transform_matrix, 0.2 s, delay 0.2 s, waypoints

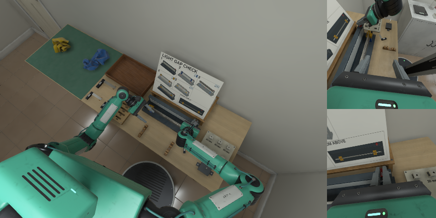R 592 -211 986, 79 -14 -59, -18 -98 0, 8. L 489 67 1068, -14 -75 -64, -98 19 0, 70. Base. Camera 220 -218 2022, 33 21 -92, 40 -91 -6
right matrix: 0.583 -0.177 0.793 0.592 -0.104 -0.984 -0.143 -0.211 0.806 0.001 -0.592 0.986; gripper: 0.008
left matrix: -0.123 -0.982 -0.141 0.489 -0.631 0.187 -0.753 0.067 0.766 -0.003 -0.643 1.068; gripper: 0.070
base: 0.000 0.000 0.000

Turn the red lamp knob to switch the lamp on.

right matrix: 0.586 0.110 0.803 0.592 0.063 -0.994 0.091 -0.211 0.808 -0.003 -0.590 0.986; gripper: 0.000
left matrix: -0.113 -0.983 -0.146 0.489 -0.636 0.185 -0.749 0.067 0.763 0.008 -0.646 1.068
